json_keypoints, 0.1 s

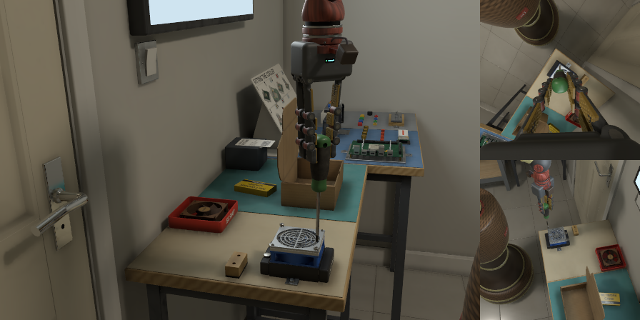R 457 3 264, 1 0 -100, 57 82 0, 31. Camera 104 754 506, 54 -78 -30, -83 -56 -3
{"arm": {"points": [455.7, 2.9, 383.8, 442.1, -18.2, 263.8, 471.0, 23.4, 263.9]}}

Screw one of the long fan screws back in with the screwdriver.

{"arm": {"points": [454.9, 2.4, 386.4, 453.6, -16.8, 266.4, 457.8, 21.7, 266.4]}}
